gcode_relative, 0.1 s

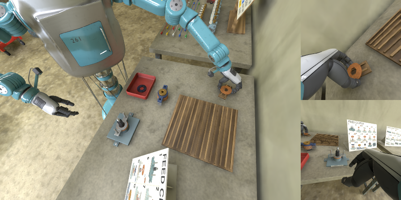R 399 -186 153, -6 50 -86, 99 14 2, 26, tips 15 18 124, 15 75 125, 7 44 74. L 622 542 24, 1 1 -100, -82 -58 -1, 51, tips 15 -13 124, 21 -79 126, 4 -78 125. Base. Camera 845 5 638, -52 20 -83, 48 87 -9

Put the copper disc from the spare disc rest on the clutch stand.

T1 G91 G1 X0.0 Y0.0 Z0.0 A0.0 B0.0 C0.0 S26.3
T2 G91 G1 X0.0 Y0.0 Z0.0 A0.0 B0.0 C0.0 S36.4
